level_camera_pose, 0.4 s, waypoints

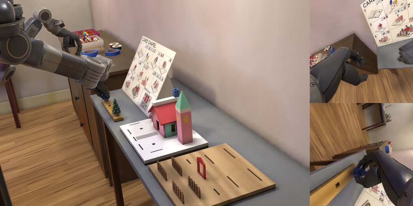R -296 600 1588, 30 88 36, -78 0 63, 21, tips 15 27 124, 24 64 126, 6 62 125, -9 41 61, -21 40 55. L -433 412 1686, 0 100 0, -70 0 -72, 28, tips 15 -25 124, 24 -68 125, 6 -68 125, -10 -40 66, -21 -39 59. Base. Camera 635, -4 39 92, 100 9 0
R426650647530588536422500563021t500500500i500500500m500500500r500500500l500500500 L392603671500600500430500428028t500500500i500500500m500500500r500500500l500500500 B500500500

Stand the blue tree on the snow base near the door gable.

R426644647530588536422500563007t501504499i500498499m500498499l501500500 Lt500499500i500501500m500501500
